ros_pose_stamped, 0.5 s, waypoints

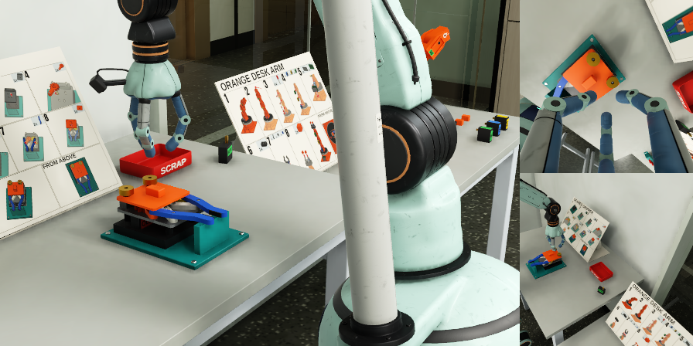R 428 -13 999, 0 -1 -100, 36 -93 1, 33, tips 0 -25 146, 21 12 147, -22 13 147. Base. Camera -450 970 1443, 52 -78 -35, -83 -56 1
pose: {position: {x: 0.4282, y: -0.0125, z: 0.9994}, orientation: {x: 0.983, y: 0.184, z: -0.001, w: 0.006}}
gripper: {position: 0.0334}
thumb: {thumb_x: 0.0000, thumb_y: -0.0246, thumb_z: 0.1464}
index: {index_x: 0.0211, index_y: 0.0124, index_z: 0.1465}
middle: {middle_x: -0.0217, middle_y: 0.0126, middle_z: 0.1465}
base: {forward: 0.0000, left: 0.0000, turn_left: 0.000}

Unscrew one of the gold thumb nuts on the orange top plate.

pose: {position: {x: 0.4404, y: 0.0298, z: 0.9894}, orientation: {x: 0.949, y: -0.314, z: 0.002, w: 0.004}}
gripper: {position: 0.0337}
index: {index_x: 0.0212, index_y: 0.0125, index_z: 0.1465}
middle: {middle_x: -0.0222, middle_y: 0.0125, middle_z: 0.1465}
base: {forward: -0.0002, left: -0.0003, turn_left: 0.000}
